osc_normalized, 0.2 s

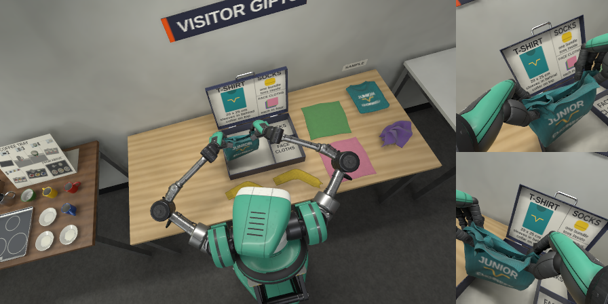R 575 -77 1091, 17 36 -92, 98 4 19, 4, tips 16 33 126, 25 52 126, 8 53 127, -12 48 122, -28 49 109. L 571 64 1090, 17 -35 -92, -98 6 -20, 4, tips 15 -33 126, 21 -52 126, 3 -52 126, -13 -48 122, -28 -49 109. Base. Camera -145 22 2270, 48 4 -87, -21 -96 -16

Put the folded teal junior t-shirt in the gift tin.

[0.000, 0.000, 0.000, 0.000, 0.000, 0.000, 1.00, 0.000, 0.000, 0.000, 0.000, 0.000, 0.000, 0.000, 0.000, 0.000, 0.000, 0.000, 0.000, 0.000, 0.000, 0.000, 0.000, 0.000, 0.000, 0.000, 0.000, 0.000, 1.00, 0.000, 0.000, 0.000, 0.000, 0.000, 0.000, 0.000, 0.000, 0.000, 0.000, 0.000, 0.000, 0.000, 0.000, 0.000, 0.070, -0.094, -0.001]
